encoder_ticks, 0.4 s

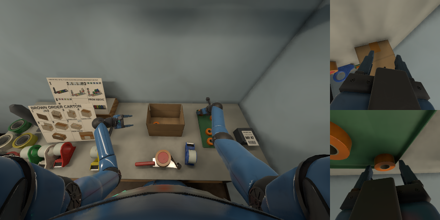R joints 17 36 44 21 -57 135, 714 -336 35, 47 17 -86, -34 94 0, 76. L joints 27 10 92 50 -88 65, 560 265 125, 48 -61 -62, 85 14 51, 60. Torso joints 785. Base. Head 0 52. Camera 106 0 844, 61 0 -79, 0 -100 0
2239,2462,2546,2289,1400,3588,76,2350,2157,3094,2616,1044,2789,60,785,0,0,2048,2048,2641

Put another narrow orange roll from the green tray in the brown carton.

2239,2463,2543,2290,1402,3587,49,2350,2157,3094,2616,1044,2789,60,785,0,0,2048,2048,2641
